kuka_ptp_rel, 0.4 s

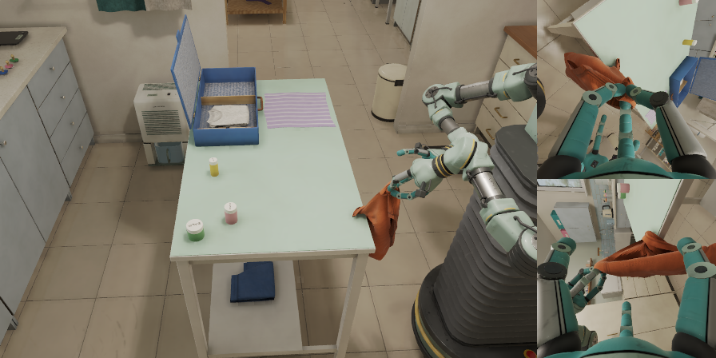R joints 47 43 -93 138 -9 -85 -41, 464 -69 951, 90 41 -17, -34 39 -85, 142, tips 0 -82 146, 71 41 146, -71 41 147. L joints 77 33 -74 120 79 -94 -67, 551 50 1010, 57 -32 -76, 82 12 56, 2, tips 0 6 148, 8 -5 148, -8 -7 148. Torso joints 376. Base. Camera 944 952 1855, -2 -75 -66, -100 4 -1

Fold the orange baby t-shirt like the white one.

R: PTP_REL {A1 -0.02, A2 -0.02, A3 0.00, A4 0.04, A5 0.00, A6 -0.06, A7 -0.02}
L: PTP_REL {A1 5.21, A2 -7.19, A3 -1.57, A4 -10.03, A5 6.22, A6 -3.74, A7 3.26}
L: GRIP(47.7)
